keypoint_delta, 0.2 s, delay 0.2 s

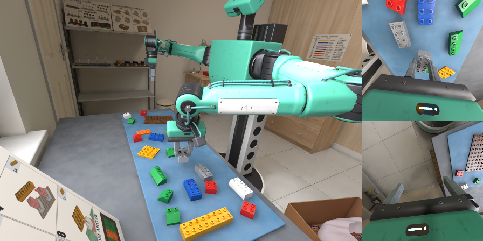R -176 209 1136, -1 100 1, 24 2 -97, 110. L 25 330 487, -3 96 26, -99 0 -14, 30. Base. Camera 401, 3 40 91, 100 -6 0

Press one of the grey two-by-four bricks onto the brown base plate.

R500500500 L482498596513501502490501498 B500500500
